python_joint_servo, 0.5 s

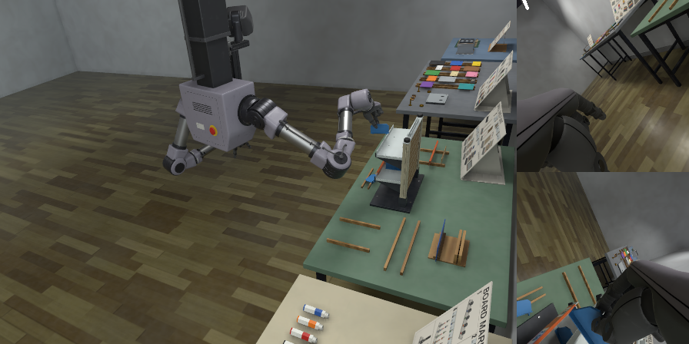R joints 14 57 122 50 -74 -12, 529 -439 339, 32 -30 -90, 83 55 11, 0, tips 16 39 124, 21 52 125, 5 50 125, -12 43 56, -28 40 51. L joints -32 9 132 0 -49 0, 349 305 84, 25 11 -96, -96 11 -24, 64, tips 15 7 125, 25 -100 126, 5 -43 74, -11 -40 66, -27 -38 59. Torso joints 432. Base. Camera -999 -1291 1095, 59 64 -49, 69 -71 -10
right.servo_j([0.251, 0.998, 2.137, 0.879, -1.284, -0.210])
right.gripper.move(0.000)
right.move_thumb(0.016, 0.039, 0.124)
right.move_index(0.021, 0.052, 0.125)
right.move_middle(0.005, 0.050, 0.125)
right.move_ring(-0.012, 0.043, 0.056)
right.move_little(-0.028, 0.040, 0.051)
left.servo_j([-0.552, 0.156, 2.302, -0.003, -0.854, 0.000])
left.gripper.move(0.064)
left.move_thumb(0.015, 0.007, 0.125)
left.move_index(0.025, -0.100, 0.126)
left.move_middle(0.005, -0.043, 0.074)
left.move_ring(-0.011, -0.040, 0.066)
left.move_little(-0.027, -0.038, 0.059)
torso.move(0.432)
base.move(0.000, 0.000, 0.000)

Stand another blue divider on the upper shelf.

right.servo_j([0.300, 0.949, 1.945, 0.770, -1.336, -0.231])
right.move_thumb(0.019, 0.068, 0.109)
right.move_index(0.020, 0.037, 0.118)
right.move_middle(0.005, 0.036, 0.117)
right.move_little(-0.027, 0.040, 0.051)
left.move_index(0.026, -0.100, 0.126)
left.move_middle(0.005, -0.044, 0.073)
